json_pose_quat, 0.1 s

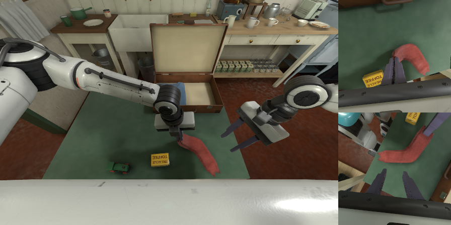R 302 -238 131, -9 24 -97, 94 34 0, 50. L 339 -46 91, 2 -19 -98, -4 -98 19, 4. Base. Head 0 55. Camera 142 0 562, 57 0 -82, 0 -100 0
{"right": {"position": [0.302, -0.238, 0.131], "rotation": [0.108, -0.572, -0.810, -0.075], "gripper": 0.050}, "left": {"position": [0.339, -0.046, 0.091], "rotation": [0.096, 0.995, -0.020, 0.013], "gripper": 0.004}, "base": [0.000, 0.000, 0.000], "head": [0.000, 0.960]}

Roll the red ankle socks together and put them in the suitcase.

{"left": {"position": [0.335, -0.055, 0.114], "rotation": [0.078, 0.997, -0.004, 0.023], "gripper": 0.000}}
